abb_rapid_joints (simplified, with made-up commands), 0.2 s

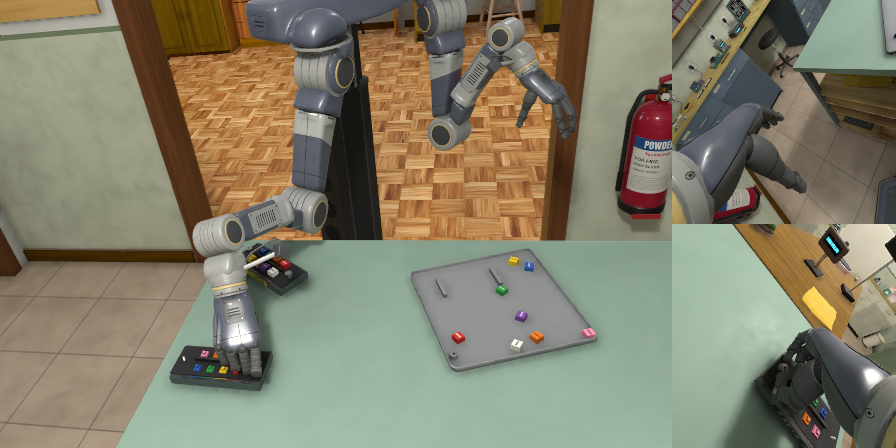R joints 81 31 -9 79 26 -79 -34, 288 -664 26, 0 0 -100, 81 -58 0, 10, tips 18 29 106, 18 65 108, 6 43 74, -10 40 66, -21 39 60. L joints -23 12 26 138 -3 -111 -6, 371 200 138, 0 0 -100, -100 0 0, 96, tips 15 12 123, 21 -106 124, 4 -106 125, -13 -107 122, -28 -104 102. Torso joints 558. Base. Camera 940 -1014 775, -62 56 -55, 72 68 -12
T_ROB_R: MoveAbsJ [81.5,31.3,-9.5,79.2,26.4,-79.4,-34.2], v10, fine, tool0;
T_ROB_R: g_MoveTo 9.6;
T_ROB_R: Set_thumb [17.8,29.4,106.1];
T_ROB_R: Set_index [17.9,64.5,107.8];
T_ROB_R: Set_middle [6.2,43.5,74.0];
T_ROB_R: Set_ring [-9.7,40.5,66.3];
T_ROB_R: Set_little [-21.4,38.8,59.8];
T_ROB_L: MoveAbsJ [-23.0,11.5,26.3,137.7,-2.6,-111.1,-6.4], v10, fine, tool0;
T_ROB_L: g_MoveTo 96.0;
T_ROB_L: Set_thumb [15.1,12.0,123.1];
T_ROB_L: Set_index [21.1,-105.7,124.2];
T_ROB_L: Set_middle [4.0,-106.2,125.3];
T_ROB_L: Set_ring [-12.5,-106.9,121.5];
T_ROB_L: Set_little [-28.1,-104.4,102.2];
Set_torso [558.2];
Set_base [0.0,0.0,0.0];

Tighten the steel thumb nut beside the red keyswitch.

T_ROB_R: MoveAbsJ [81.5,31.3,-9.4,79.2,26.3,-79.4,-34.0], v10, fine, tool0;
T_ROB_R: g_MoveTo 6.3;
T_ROB_R: Set_thumb [17.8,33.4,106.1];
T_ROB_R: Set_index [17.9,60.5,107.8];
T_ROB_R: Set_middle [6.2,43.6,74.1];
T_ROB_R: Set_ring [-9.8,40.5,66.4];
T_ROB_R: Set_little [-21.3,38.6,60.0];
